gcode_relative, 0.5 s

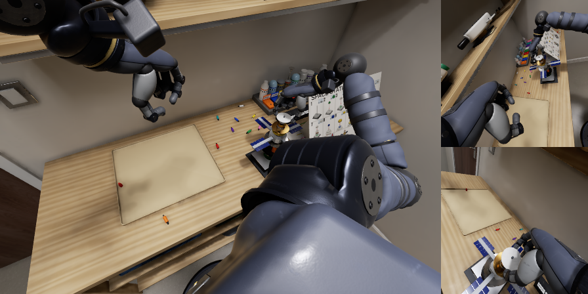R 231 -580 262, 0 17 -99, 100 4 1, 31, tips 15 14 125, 15 78 126, 7 44 71, -10 41 62, -22 39 57. L 339 -201 477, 0 0 -100, -25 97 0, 10, tips 18 -29 106, 18 -65 108, 7 -43 74, -10 -40 66, -21 -40 59. Base. Head -51 51. Camera 98 -59 694, 40 -49 -78, -78 -63 0

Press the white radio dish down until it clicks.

T1 G91 G1 X0.3 Y-0.3 Z0.3 A0.0 B0.0 C0.0 S14.8
T1 M100 (thumb) 1.0 7.9 -1.3
T1 M100 (index) 1.3 -8.0 -0.9
T1 M100 (middle) 0.0 0.0 -1.9
T1 M100 (ring) 0.0 0.4 -0.9
T1 M100 (little) 0.6 1.0 -2.3
T2 G91 G1 X0.0 Y0.0 Z0.0 A0.0 B0.0 C0.0 S10.3
